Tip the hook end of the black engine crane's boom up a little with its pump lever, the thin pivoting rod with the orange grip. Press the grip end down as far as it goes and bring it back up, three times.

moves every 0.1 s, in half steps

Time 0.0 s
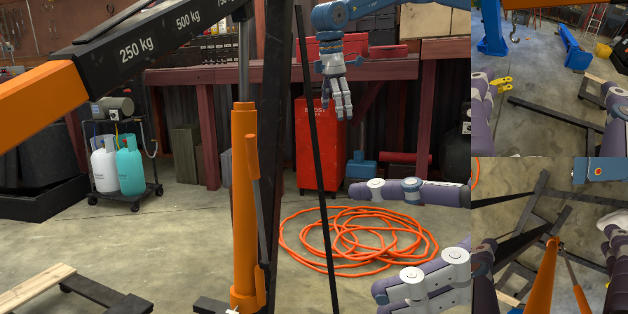C518 R561550499504600503511502401126t500425646i512574647m488574647e636472528 L527545325405523519515483597126t500575645i512426647m488426647e608454300

R522496509499500498500t500501500i500499500m500499500 L504496501
R525496510499498496500t500512500i500488500m500488500
R521500505503494501500
R515502501506488506500t500510499i500490499m500490499
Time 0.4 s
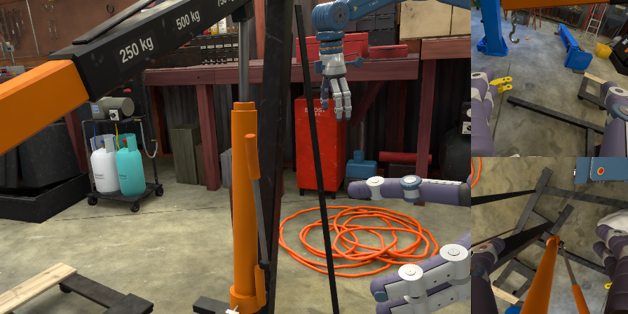C518 R561550499504600505514504401109t500436646i512562647m488562647e636470527 L527545325405524519515483597126t500575645i512426647m488426647e608453301

R510504499510480511500t500507499i500490499m500490499
R503506497514474514500t500506500i500489500m500489500
R501508497516470516500t500506500i500488500m500488500
R502508499515470514500t500506500i500488500m500488500
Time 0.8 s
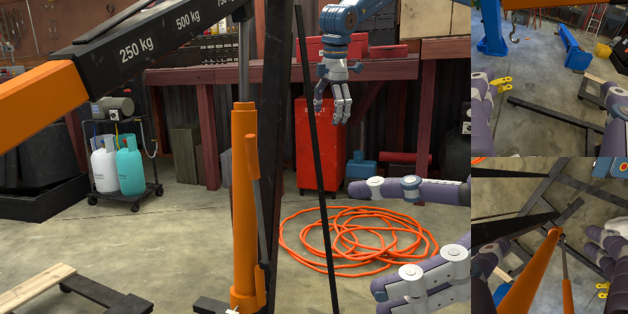C518 R557552497491598515532517407089t500444646i512550647m488550647e634466525 L527545325405524519515483597126t500575645i512426647m488426647e608453301

R500508500515470514500t500507500i500488500m500488500
R498508501515470514500t500508500i500488500m500488500
R498506501515470514500t500509500i500495500m500495500
R496504501515470512500t500509500i500495500m500495500
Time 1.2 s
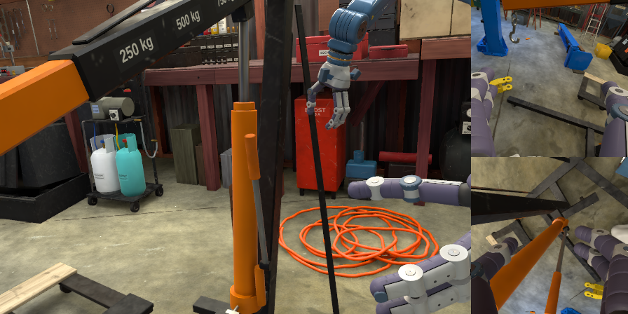C518 R552554495477594523550532419068t500453646i512539647m488539647e631462523 L527545325405524519515483597126t500575645i512426647m488426647e608453301

R496504501517468511500t500509500
R496506501517468511500t500504500i500499500m500499500
R494506500517468511500t500505499i500493499m500493499
R494506502517468511500t500504500i500499500m500499500
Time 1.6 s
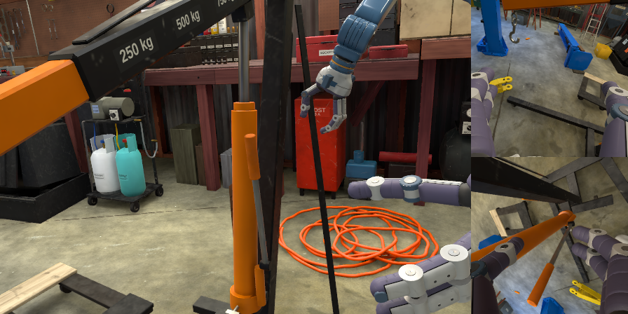C518 R547555493463589528564546438057t500460645i512534646m488534646e628460520 L527545325405524519515483597126t500575645i512426647m488426647e608453301

R494504502518470509500t500508499i500494499m500494499
R496504501518470509500t500502500i500502500m500502500
R494504502520468508500
R494504502520468508500
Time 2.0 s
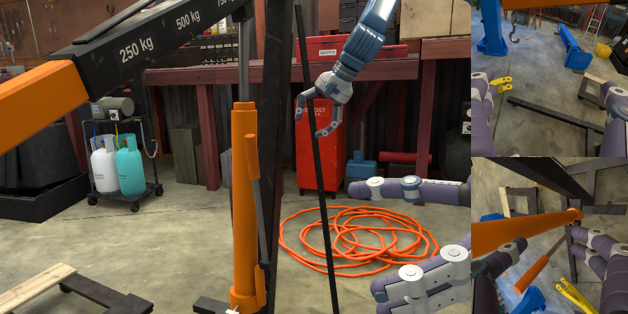C518 R543557491451582529573557462054t500464645i512535646m488535646e624459518 L527545325405524519515483597126t500575645i512426647m488426647e608453301

R494504502520470508500
R494504502519470506500
R492504501521470505500
R492504501521470505500
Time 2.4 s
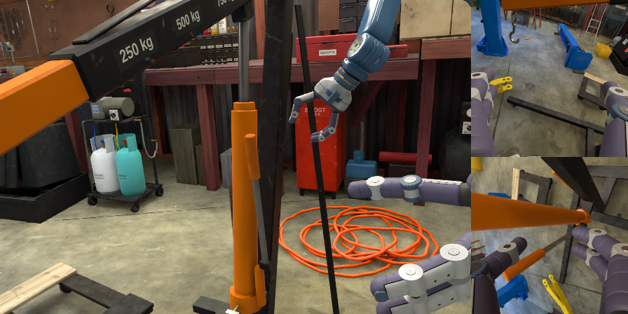C518 R539559489441575529576564489055t500463645i512535646m488535646e619458515 L527545325405524519515483597126t500575645i512426647m488426647e608453301

R494504500522470507500
R492504503524470507500
R492504503523470505500
R492504501523472505500
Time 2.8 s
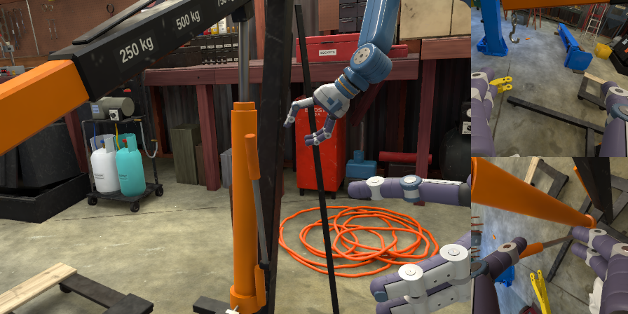C518 R535560487432568526573566517055t500463645i512535646m488535646e615458513 L527545325405524519515483597126t500575645i512426647m488426647e608453301

R490506501524472507500
R489506500524472508500
R489506500524472508500
R489504500526472508500
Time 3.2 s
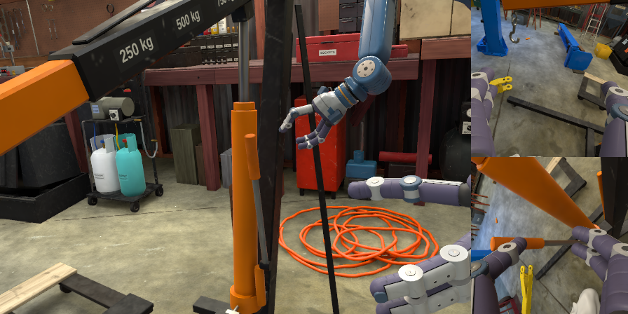C518 R531562485423560522563565544055t500463645i512535646m488535646e609460509 L527545325405524519515483597126t500575645i512426647m488426647e608453301

R489504500526474508500
R487506500526474508500
R485506499526474508500
R486506496527474510500
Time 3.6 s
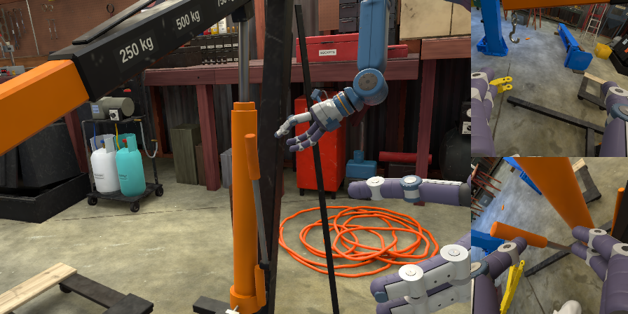C518 R527564483416551518548557566055t500463645i512535646m488535646e603462506 L527545325405524519515483597126t500575645i512426647m488426647e608453301

R486506496527476512500
R483508495527476512500
R483508495527476512500
R483508495526476514500
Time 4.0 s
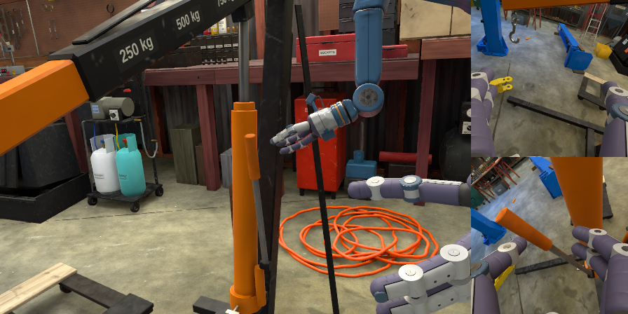C518 R522566481409540511530545584055t500463645i512535646m488535646e596466501 L527545325405524519515483597126t500575645i512426647m488426647e608453301

R483508495526478514500
R483508493528478513500
R483508493529478515500
R483508493528478518500
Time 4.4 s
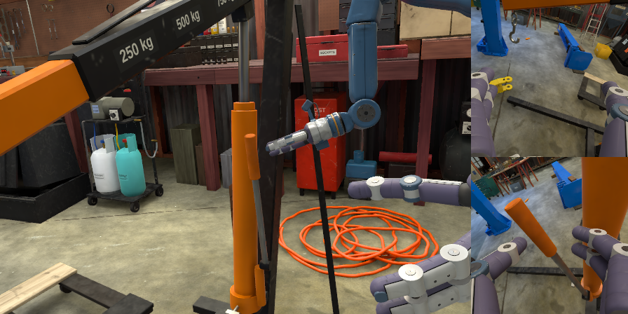C518 R517568478404528503511529595055t500463645i512535646m488535646e590472496 L527545325405524519515483597126t500575645i512426647m488426647e608453301

R483508493526480519500
R483508495526480519500
R483508495526482519500
R483508495526484520500
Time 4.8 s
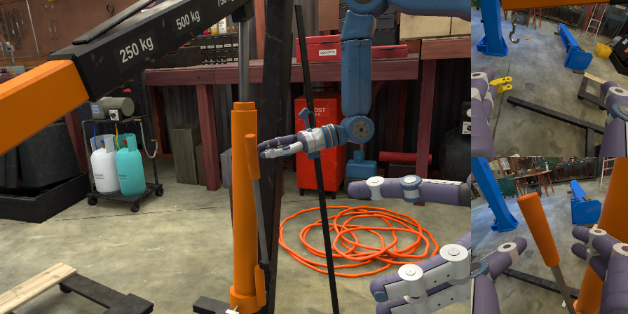C518 R512570476401515493494511599055t500463645i512535646m488535646e585480492 L527545325405524519515483597126t500575645i512426647m488426647e608453301

R483508495526484520500
R485508495522486520500
R490506495519488517500
R495502498513492512500
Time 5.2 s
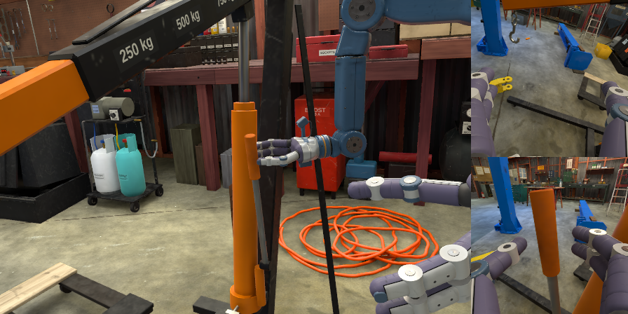C518 R508571474401503484484494599055t500463645i512535646m488535646e582488487 L527545325405524519515483597126t500575645i512426647m488426647e608453301

R498500501509496507500
R501498502506498504500
hold
hold
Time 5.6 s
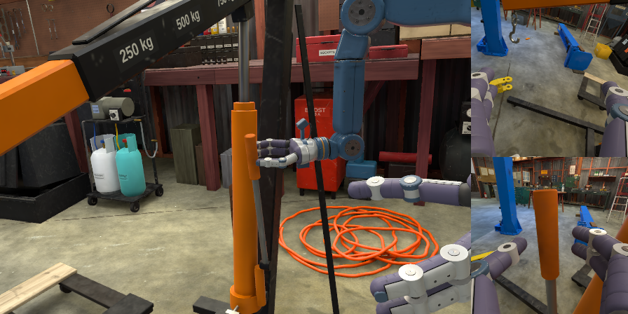C518 R508572474401501483483490598055t500463645i512535646m488535646e581490487 L527545325405524519515483597126t500575645i512426647m488426647e608453301

hold
hold
R505498502
R508496504
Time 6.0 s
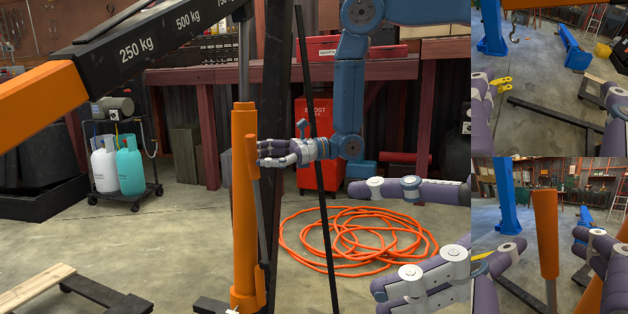C518 R508572474401501483483490598055t500463645i512535646m488535646e581490487 L527545325405524519515483597126t500575645i512426647m488426647e608453301

R508496506
hold
hold
hold
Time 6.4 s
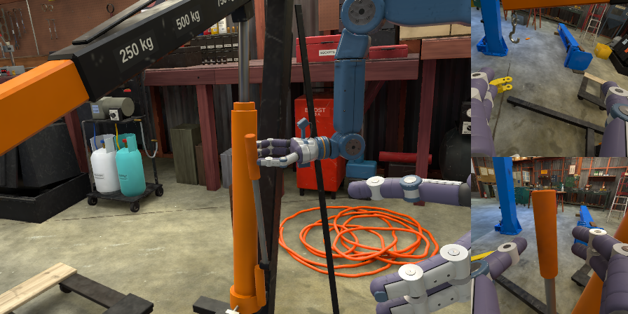C518 R508571475401501483483490598055t500463645i512535646m488535646e582490487 L527545325405524519515483597126t500575645i512426647m488426647e608453301

R500502500t500510500i500490500m500490500
R497504497499500498500t500512500i500489500m500489500
R497504497t500512500i500488500m500488500
R499502498501498497500t500512500i500489500m500489500
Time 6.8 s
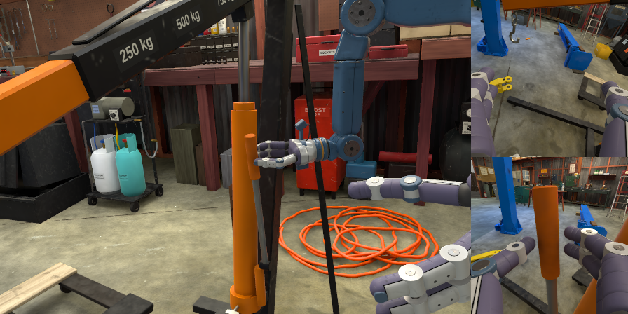C518 R507573474401502483483491598032t500475645i512524646m488524646e581491486 L527545325405524519515483597126t500575645i512426647m488426647e608453301

Rt500508500
Rt500506498i500496499m500496499
Rt500513495i500491497m500491497
Rt500521490i500485494m500485494
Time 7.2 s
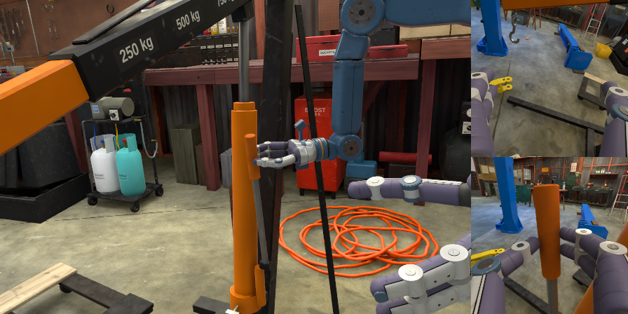C518 R507573474402502482482491598021t500480645i512519646m488519646e581491486 L527545325405524519515483597126t500575645i512426647m488426647e608453301

Rt500522490i500484494m500484494
Rt500523490i500483494m500483494
R503498501t500522490
R499500490504500499500
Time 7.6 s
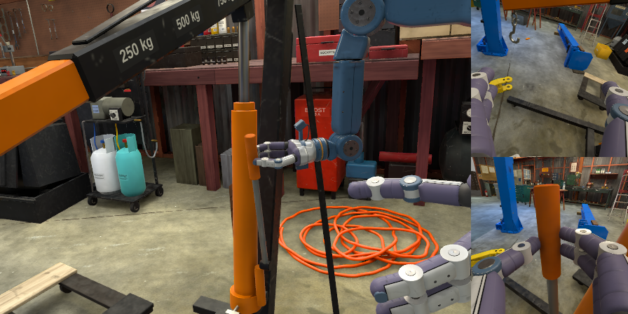C518 R507573473402502482482490598020t500482644i512519646m488519646e581491486 L527545325405524519515483597126t500575645i512426647m488426647e608453301

R491502474511500494500
R477508447520500491500
R466514423527500486500
R462524410530500483500
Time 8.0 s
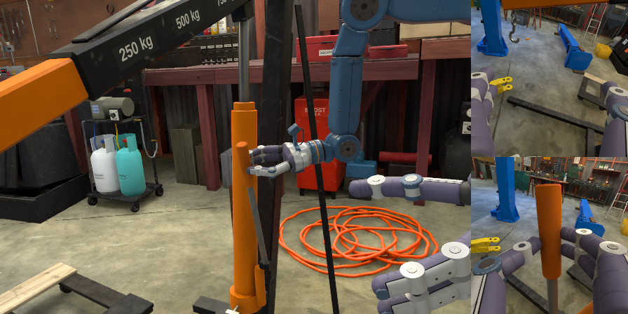C518 R501575462402512484482477596020t500482644i512520646m488519646e578488476 L528545325405524519515483597126t500575645i512426647m488426647e608453301

R460532406532498482500t500520491i500481493m500481493
R461538408532498482500
R464546409534498482500
R465554413534500482500
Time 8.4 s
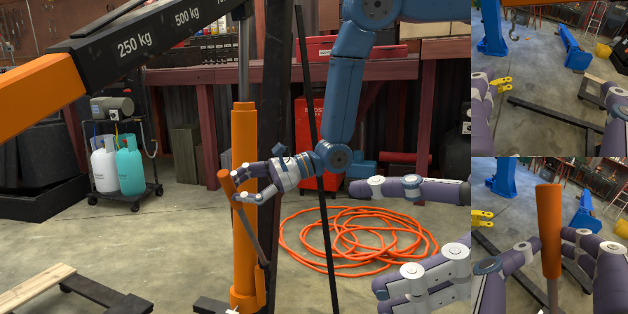C518 R492583444404527489478458588020t500483644i512520646m488520646e574488455 L528545325405524519515483597126t500575645i512426647m488426647e608453301

R468560414534500482500
R471564419532500482500
R475570424532498482500
R479576429533498480500
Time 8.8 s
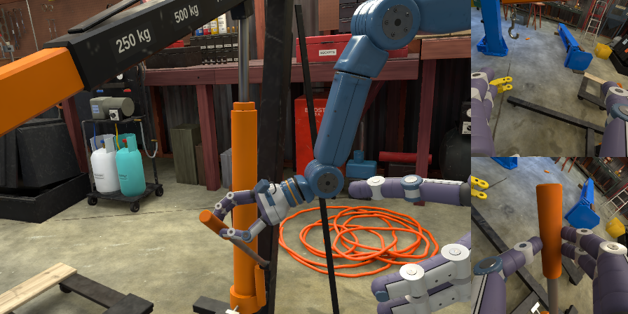C518 R484597428408540497472441576019t500484644i512520647m488520647e575497438 L528545325405524519515483597126t500575645i512426647m488426647e608453301

R483578434531500480500
R491574446528500484500t500517493i500479492m500479492 L503500497
R497566456524500485500
R507546472517500488500t500515494i500477491m500478491
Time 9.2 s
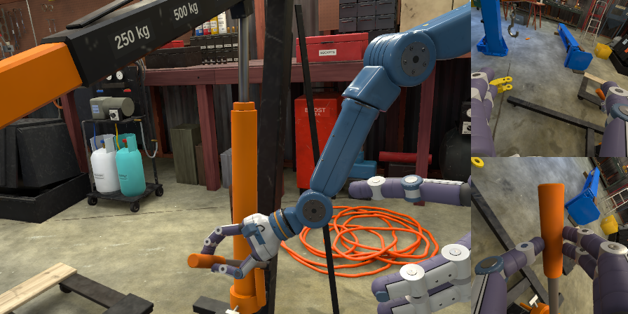C518 R480610419412548507467431564018t500488642i512524647m488523647e579514430 L528545325405524519515483597126t500575645i512426647m488426647e608453301

R516528484510500492500t500517492i500480492m500480492
R519522493504498492500
R520510503496498495500
R523490517490498501500 L495506491
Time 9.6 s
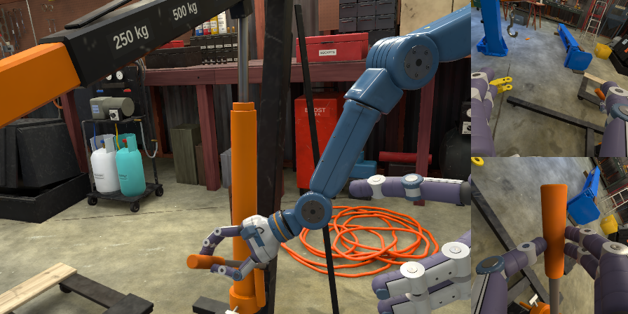C518 R480609418412548506467431564018t500489642i512524647m488524647e580515430 L527545325405524519515483597126t500575645i512426647m488426647e608453301

R528466532483498506500
R534442549474498511500
R539432563469500513500
R539436567467500514500 L506498498
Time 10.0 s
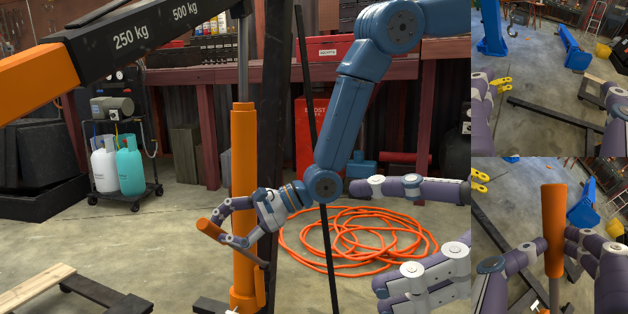C518 R485596429408539496472442576018t500489642i512524647m488524647e576499436 L528545325405523519515483597126t500575645i512426647m488426647e608453301

R539440569467500514500
R539444575467500514500
R541448579467500516500
R545452584467500516500
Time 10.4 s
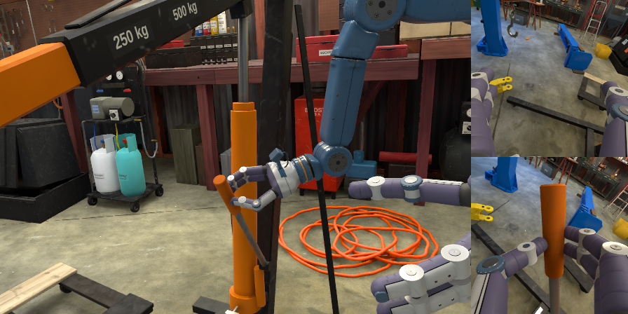C518 R493583444404526488477459588017t500489642i512524647m488523647e574488451 L527545325405523519515483597126t500575645i512426647m488426647e608453300

R543458586467500516500
R543466586467500516500 L503500497
R544470588468500518500
R542478587469500515500
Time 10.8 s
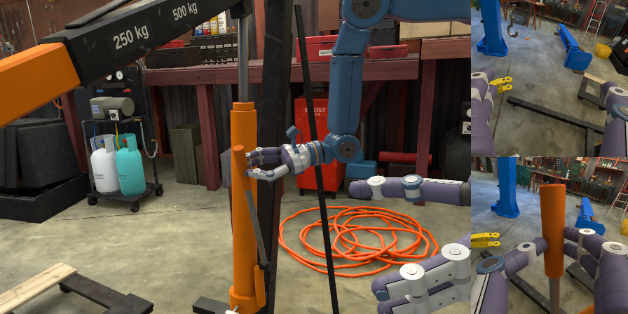C518 R502575462402511483481478596017t500489642i512524647m488523647e577487472 L528545325405524519515483597126t500575645i512426647m488426647e608454300

R537484580473500514500
R526490563481502511500
R514494540487502507500
R499498509496500501500
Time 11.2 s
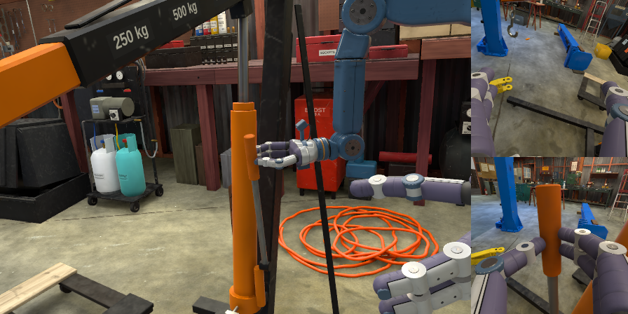C518 R508573473402503482482490598012t500487643i512516645m488517645e581490485 L528545325405523519515483597126t500575645i512426647m488426647e608453300

R486502486506500498500t500515493i500490498m500487496
R475506458516500492500t500512495i500495499m500494498
R464512434525500487500t500507497i500498500m500496499
R455522420529500486500t500503499i500500501m500498500
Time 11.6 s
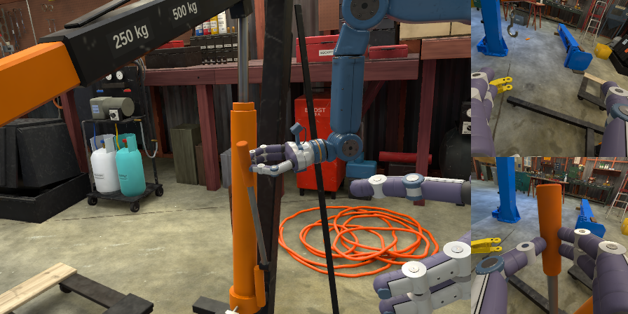C518 R503575463402512483481478596013t500487642i512518645m488518645e578488477 L528545325405523519515483597126t500575645i512426647m488426647e608453301

R452530413531500485500t500499501i500502501m500500501
R455536414531500485500i500501501
R455544414532500482500
R458548417532498482500
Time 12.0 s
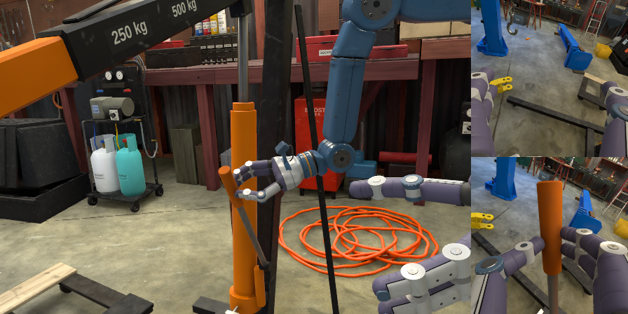C518 R494583445404525488478459589018t500485644i512520647m488521647e574488456 L528545325405524519515483597126t500575645i512426647m488426647e608453301

R461552418532498482500
R461560420532500482500
R464564423532500482500
R470570428531500480500t500501499
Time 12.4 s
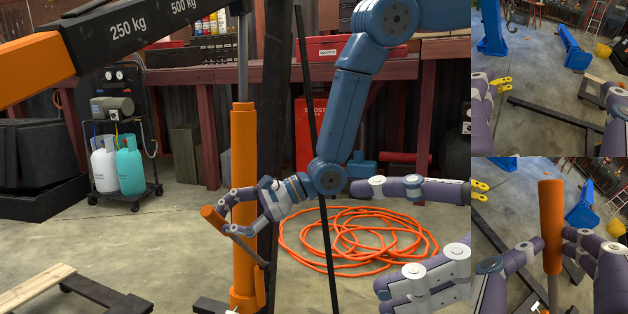C518 R486595430408538496473442577019t500485644i512522647m488522647e575496439 L528545325405524519515483597126t500575645i512426647m488426647e608453301

R475574435529500481500
R479574442528500484500
R489568451526500484500
R498552465519498487500t500501500
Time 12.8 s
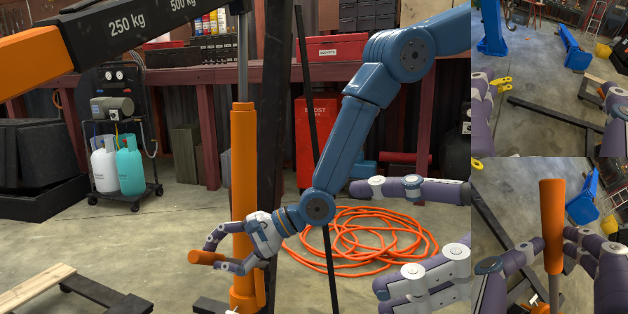C518 R481610419412548506467431564021t500486643i512524647m488524648e579512431 L528545325405524519515483597126t500575645i512426647m488426647e608453301

R505534479511498490500t500499501i500492498m500492498
R513518489t500500501
R519512493502498495500i500486497m500487497
R519510493502498495500t500502499
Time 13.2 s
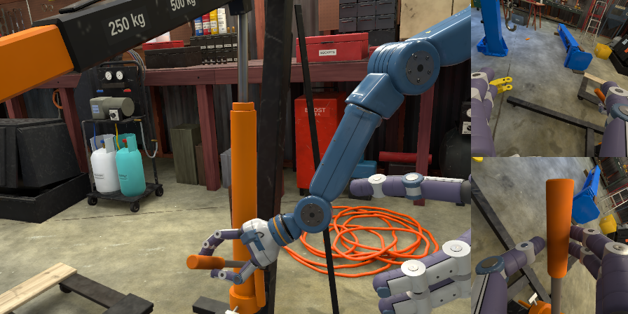C518 R479612418413549508466429562026t500486644i512530648m488528648e580518430 L528545325405523519515483597126t500575645i512426647m488426647e608453301

Rt500503499i500484496m500485496
R520510495t500503499i500483496m500484496
Rt500503499i500482496m500483496
R520506497499498496500t500503499m500483496
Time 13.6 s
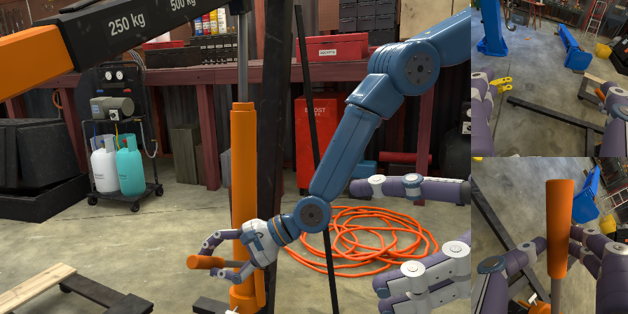C518 R479612418413548508466429562023t500489643i512529648m488528648e581518430 L528545325405523519515483597126t500575645i512426647m488426647e608453301

R522498501495498498500t500503498i500481495m500482495
R524480513490498501500t500503498
R529456528481498507500t500505498i500481495m500482495
R534440543476498511500t500506497
